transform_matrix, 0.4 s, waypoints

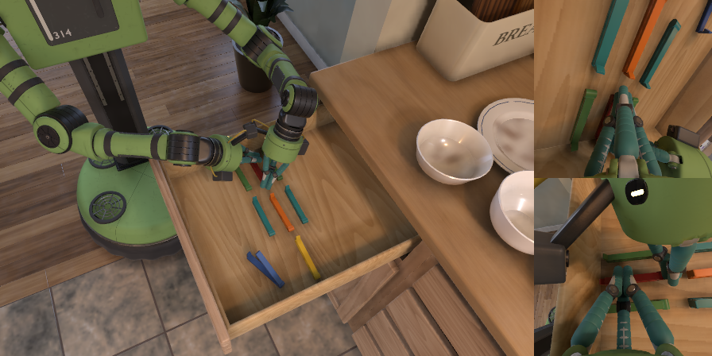R 450 277 35, -5 76 -65, 92 30 27, 2. L 521 274 22, 22 -40 -89, 77 -49 41, 2. Camera 956 23 843, -46 27 -85, 43 90 5
right matrix: -0.399 0.916 -0.049 0.450 0.585 0.295 0.755 0.277 0.706 0.273 -0.654 0.035; gripper: 0.002
left matrix: 0.599 0.771 0.217 0.521 0.774 -0.488 -0.404 0.274 -0.205 0.410 -0.889 0.022; gripper: 0.002

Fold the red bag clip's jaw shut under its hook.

right matrix: -0.397 0.917 -0.047 0.452 0.591 0.295 0.751 0.277 0.702 0.270 -0.658 0.023; gripper: 0.000
left matrix: 0.599 0.773 0.212 0.521 0.773 -0.489 -0.404 0.274 -0.209 0.406 -0.890 0.018; gripper: 0.000
